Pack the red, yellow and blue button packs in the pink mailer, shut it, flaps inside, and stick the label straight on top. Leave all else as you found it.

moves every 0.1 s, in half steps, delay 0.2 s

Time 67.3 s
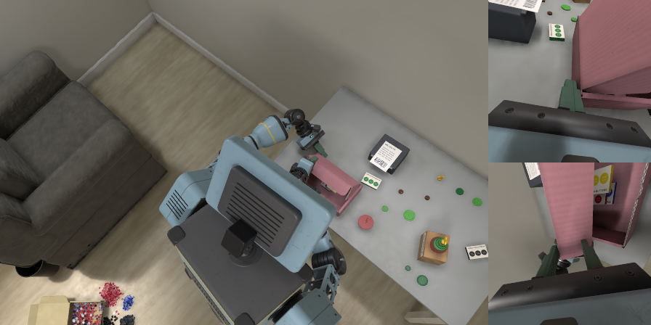C567 R510879391539572558460570441043e519869295 L526910411555556439426500433000e435864399

hold
hold
hold
hold
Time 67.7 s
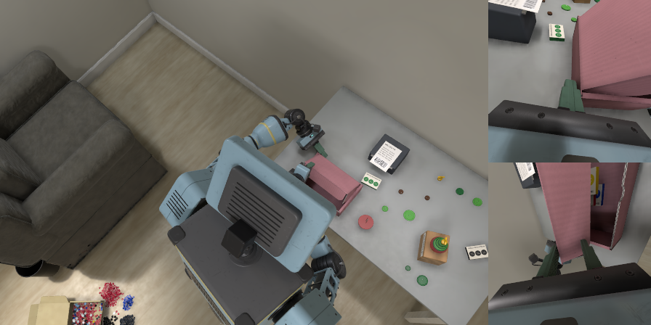C567 R508883389539571559460571441042e519871292 L526910411555556439426500433000e435864399

R503516497500498500503
R502528493500496500505
R500534492499496499500
R500534492499496499500
R499534493
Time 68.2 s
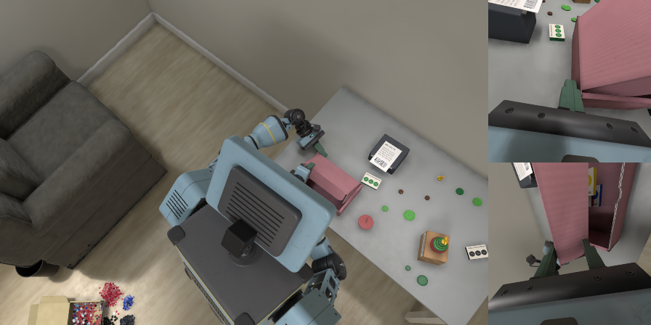C567 R508886388538571559461571441048e519873290 L526910411555556439426500433000e435864399

R500534494500498500496
R497534494
R496534493
R493530490494500503500
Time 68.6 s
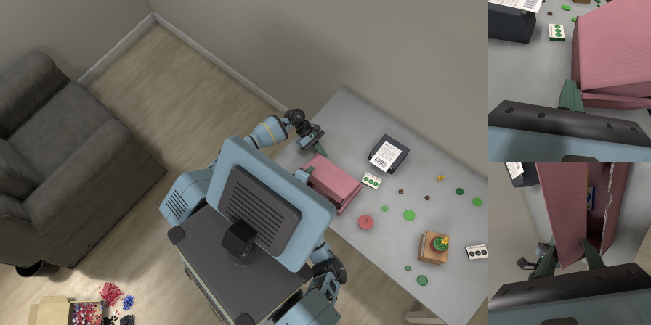C567 R507893386537571560463571440046e519875287 L526910411555556439426500433000e435864399

R491528487487500507509
R488526484483500511500
R484526482481500512510
R486534485484500509500
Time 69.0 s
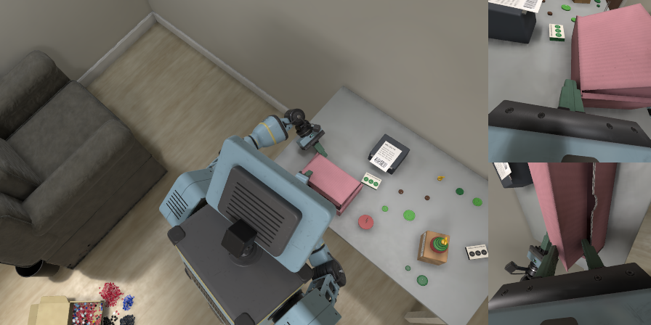C567 R505898384535575556460566436054e518876286 L526910411555556439426500433000e435864399

R489542488
R495542494497500503500
R496538496
R499526496
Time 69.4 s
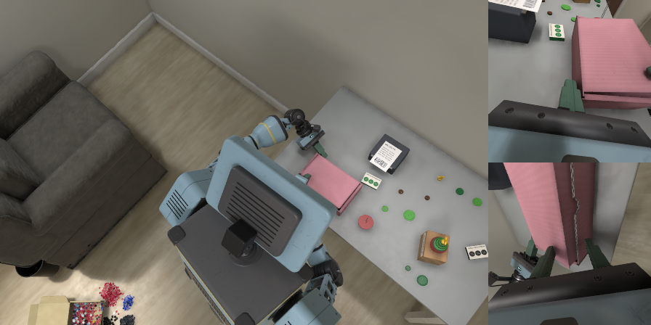C567 R502905381531581549457558431058e516877285 L526910411555556439426500433000e435864399

hold
R500504500497500500500
hold
hold
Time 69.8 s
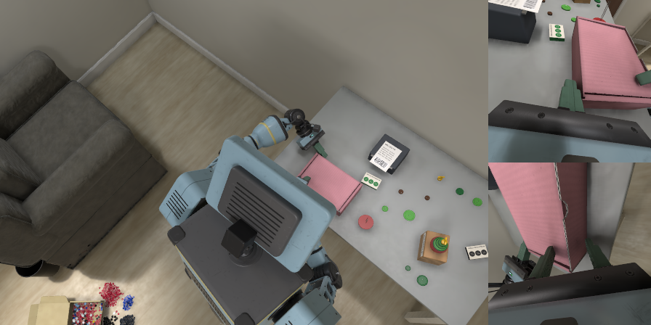C567 R502909381531581549457558431059e515878284 L526910411555556439426500433000e435864399

R499466499 L494464511e493496504
R503428497500500500497 L485428522e478490515
R527416505503502497500 L468414524500498500500
R558442509503504497500 L451430513499496501500
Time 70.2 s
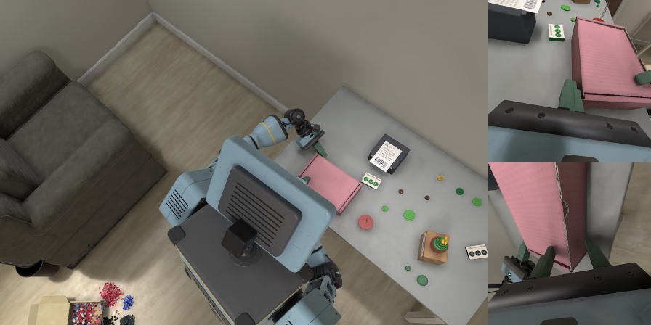C567 R502904381531582549457558431058e516876286 L525905413555556439426500433000e433863401

R586464513504506496500 L443442498501486501500
R599482512507506496496 L444456481504476504500
R604492509509506495500 L446470468504470504500
R604492509509506495500 L454478466504472504500
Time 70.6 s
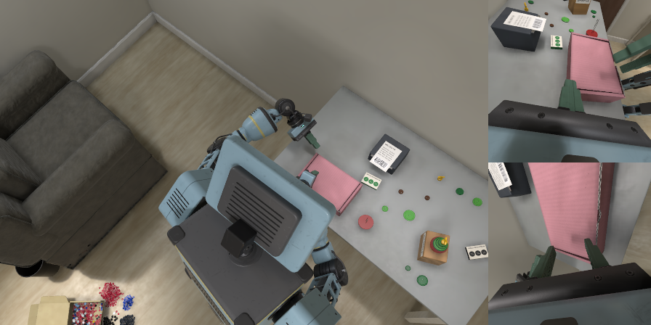C567 R516893383534579550456561434052e524873286 L515890415559558444431500428000e415863403

R603494511507506493500 L473488476503482503500
R604496512506506495496
R604502515507506496500
R603506519509506495500
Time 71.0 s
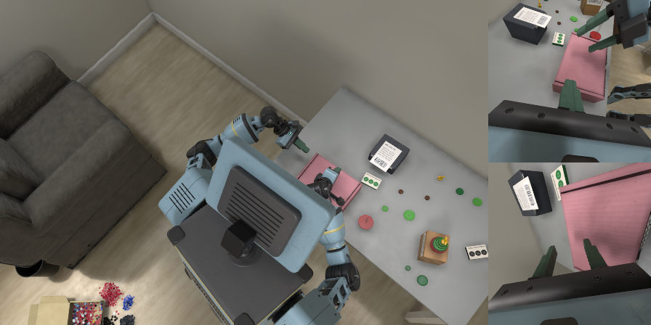C567 R538892385540575553456566439048e533871283 L506886409566562456444500417000e402864400

R598514523507506493500
R597518525507506493500
R597522527507506496500
R591520524507506496500
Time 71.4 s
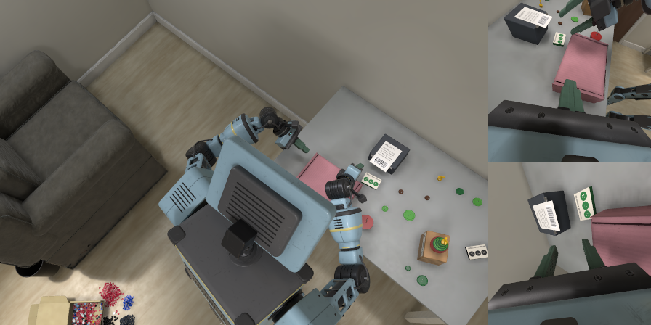C567 R560894390545570555456571445048e539867283 L507886409565562456444500417000e402864400

R556512516 L500500500
hold
R499500501
hold
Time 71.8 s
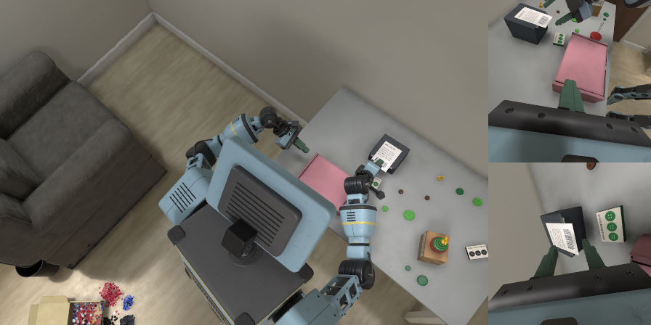C567 R575897394548567556456574449048e541863286 L507886409565562456444500417000e402864400

R501504501
R508512514
R516520526501500499500
R517526527
